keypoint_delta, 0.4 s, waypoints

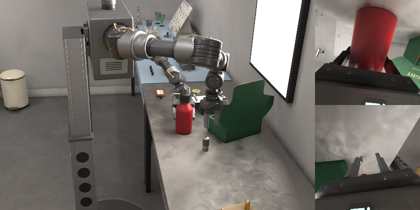R 240 815 1512, 0 100 1, -81 0 -59, 46. L 145 938 1805, 1 26 -97, 100 0 1, 85. Base. Camera 1026, 0 43 90, 100 -1 0

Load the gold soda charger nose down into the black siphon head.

R536530388497500509504499487 L499501500490500502519500500 B500500500
